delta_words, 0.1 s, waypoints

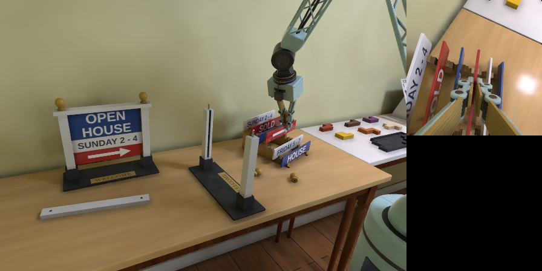R 400 428 1154, 27 92 28, 71 1 -71, 4. Base. Camera 566, 2 40 92, 100 -4 0

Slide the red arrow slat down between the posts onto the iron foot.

R left 51 up 57 near 44 tipnear 1 ccw 13 close 4 B500500500
